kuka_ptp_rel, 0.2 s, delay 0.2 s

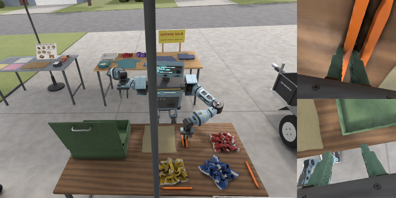R joints 80 120 -12 137 -53 91 -146, 256 -390 370, 30 0 -95, 1 -100 0, 50. L joints 104 39 -97 107 -96 82 67, 432 166 17, -14 0 -99, -3 -100 0, 13. Torso joints 416. Base. Camera 1625 -99 1265, -83 -4 -56, -2 100 -5

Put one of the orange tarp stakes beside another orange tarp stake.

L: PTP_REL {A1 -0.08, A2 0.32, A3 0.07, A4 0.41, A5 -0.31, A6 -0.37, A7 0.09}
L: GRIP(28.1)
